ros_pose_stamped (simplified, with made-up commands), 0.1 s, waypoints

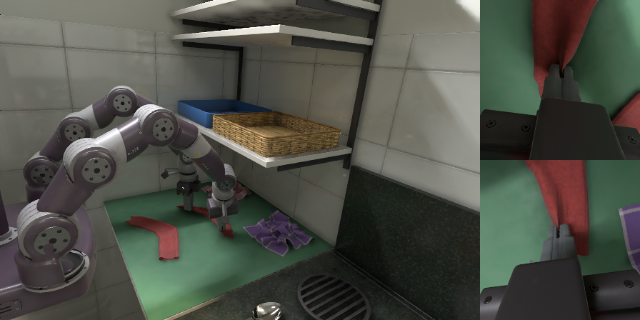R 543 -84 869, 15 28 -95, 97 -25 8, 2. L 499 100 866, 5 6 -100, -74 -67 -8, 4. Base. Camera 100 -836 1415, 53 79 -33, 84 -54 6
right_pose: {position: {x: 0.5426, y: -0.0844, z: 0.8692}, orientation: {x: -0.776, y: -0.610, z: -0.149, w: 0.064}}
right_gripper: {position: 0.0024}
left_pose: {position: {x: 0.4994, y: 0.0997, z: 0.8656}, orientation: {x: -0.914, y: 0.405, z: -0.012, w: 0.037}}
left_gripper: {position: 0.0041}
base: {forward: 0.0000, left: 0.0000, turn_left: 0.000}

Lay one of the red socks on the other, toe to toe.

right_pose: {position: {x: 0.5231, y: -0.0815, z: 0.8892}, orientation: {x: -0.778, y: -0.608, z: -0.145, w: 0.067}}
right_gripper: {position: 0.0000}
left_pose: {position: {x: 0.4833, y: 0.0989, z: 0.8861}, orientation: {x: -0.914, y: 0.404, z: -0.011, w: 0.031}}
left_gripper: {position: 0.0065}
base: {forward: 0.0001, left: 0.0003, turn_left: 0.000}
